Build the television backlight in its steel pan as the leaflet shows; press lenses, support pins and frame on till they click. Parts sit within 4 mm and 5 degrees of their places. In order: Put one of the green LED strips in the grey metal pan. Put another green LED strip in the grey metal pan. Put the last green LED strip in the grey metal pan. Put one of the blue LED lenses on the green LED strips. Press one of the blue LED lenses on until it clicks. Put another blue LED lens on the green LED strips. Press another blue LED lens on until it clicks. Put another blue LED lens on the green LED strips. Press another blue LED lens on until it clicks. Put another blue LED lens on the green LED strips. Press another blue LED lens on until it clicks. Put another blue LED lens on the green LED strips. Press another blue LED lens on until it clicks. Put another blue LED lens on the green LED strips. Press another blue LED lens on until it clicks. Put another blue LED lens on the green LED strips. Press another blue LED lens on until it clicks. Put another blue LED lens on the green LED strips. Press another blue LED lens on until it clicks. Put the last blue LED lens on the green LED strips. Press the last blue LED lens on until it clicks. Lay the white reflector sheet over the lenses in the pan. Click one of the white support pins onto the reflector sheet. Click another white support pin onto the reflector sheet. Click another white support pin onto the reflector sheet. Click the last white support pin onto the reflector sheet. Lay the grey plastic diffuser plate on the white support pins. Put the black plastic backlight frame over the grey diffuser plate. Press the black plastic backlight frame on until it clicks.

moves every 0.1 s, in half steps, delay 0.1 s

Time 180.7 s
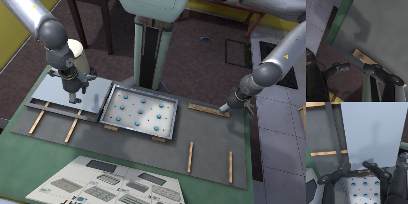C561 R441663344500600500521500598028t500476645i523601631m500522647r477601631e392558388 L611672341517598505406518470027t500523629i523399630m500478630r477400631e647575384

hold
L497520503
L497540503
L499548503
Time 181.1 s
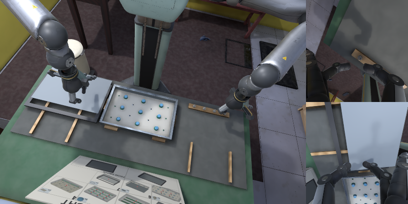C561 R441663344500600500521500598028t500476645i523601631m500522647r477601631e392558388 L611675341517598506406518470027t500523629i523399630m500478630r477400632e646575384

L496544502
L499534503
L499524503
R499502503 L499512503
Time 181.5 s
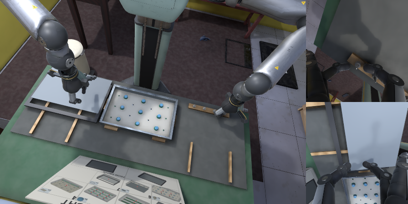C561 R441663344500600500521500598028t500476645i523601631m500522647r477601631e392558388 L611683341517598506406518470027t500523629i523399631m500478630r477400632e645576380

Lt500501501
hold
Lt500502502
Lt500501502m500502500r500497498
L502498504t500497501m500505500
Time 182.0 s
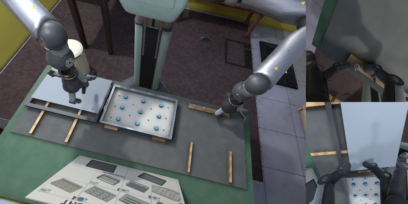C561 R441663344500600500521500598028t500476645i523601631m500522647r477601631e392558388 L610683341516599505406517470025t500522628i523399631m500478630r477400631e645577380

L502494504
L499494503t500496500m500505500
Lt500497500m500505500
Lt500497500m500505500
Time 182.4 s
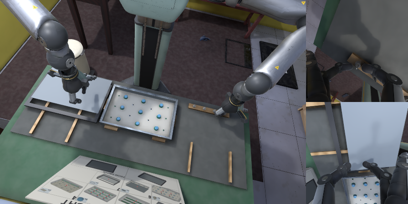C561 R442663344500600500521500598028t500476645i523601631m500522647r477601631e392558388 L611682341517598505406518469017t500519629i523399631m500484630r477398629e645577381

Lt500497500m500505500
Lt500497500m500505500
Lt500496500m500505500
Lt500496500m500505500
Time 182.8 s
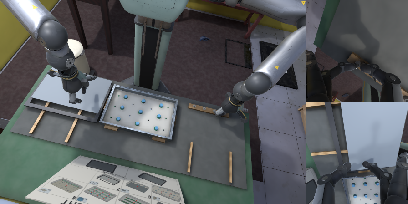C561 R441663344500600500521500598028t500476645i523601631m500522647r477601631e392558388 L611682341517598505406518470009t500516629i523399631m500489631r477398629e645577381

Lt500496500m500505500
Lt500499499m500502499
Lt500497497i500501500m500505496r500504503
Lt500495496i500504504m500509494r500506505
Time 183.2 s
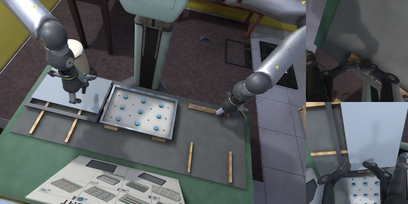C561 R441663344500600500521500598028t500476645i523601631m500522647r477601631e392558388 L610682341517598505406518470005t500515630i523399631m500491631r477398629e645576381

Lt500494496i500507506r500506505
Lt500493496i500507505m500509495r500506505
Li500506505r500506505
L501502502i500505504r500507505
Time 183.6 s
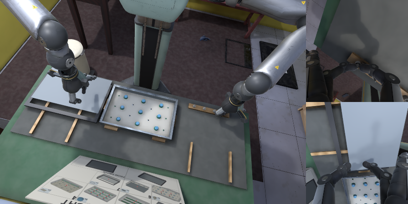C561 R441663344500600500521500598028t500476645i523601631m500522647r477601631e392558388 L610682341517598505406518470004t500514629i523407637m500492630r477405635e645577381

L501504502i500506504r500507504
Li500503502r500507504
Lr500507504
Lr500507504
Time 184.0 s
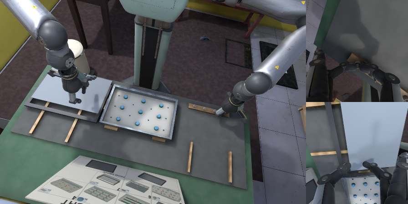C561 R441663344500600500521500598028t500476645i523601631m500522647r477601631e392558388 L611682341517598505406518470004t500514629i523414642m500492630r477414641e645577381

Lr500507504
L501492502
L499474503
L496458502
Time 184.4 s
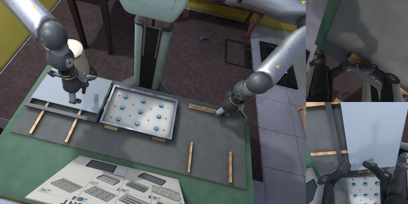C561 R441663344500600500521500598028t500476645i523601631m500522647r477601631e392558388 L611681341517598505406518470004t500514629i523414642m500492630r477420645e645577381

L492452501
L487450501500500500500
L477454497e492472488
L444470492500492500500e472460453
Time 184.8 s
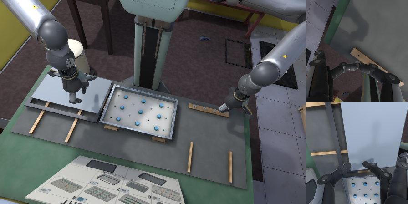C561 R441663344500600500521500598028t500476645i523601631m500522647r477601631e392558388 L609670341516599505406517470004t500514629i523414642m500492630r477421645e646575383

L413484487500484500500e449454422
L396496488502482499500e432458408
L393500487500482500500e422468410
L394502489500482500500e422482419
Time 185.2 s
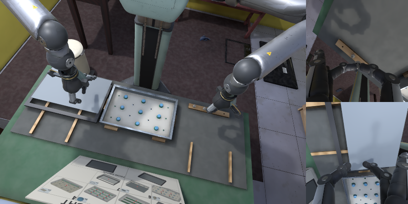C561 R441663344500600500521500598028t500476645i523601631m500522647r477601631e392558388 L590667338517598507410518459004t500515629i523414642m500492630r477421645e636566369

L394502489499484503500e420484429
L394502489499484503500
L395502486500484500500
L395502486500484500500
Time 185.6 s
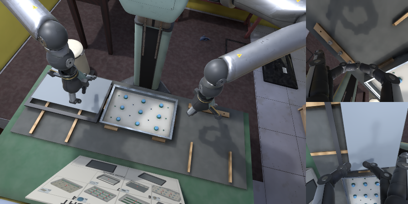C561 R441663344500600500521500598028t500476645i523601631m500522647r477601631e392558388 L567667336515598509416518448005t500515629i523414642m500492630r477421645e618563353

L393502487499482503500
L393502487499482503500e403488460
L396502488498484501500e395478466
L395500486498484501500
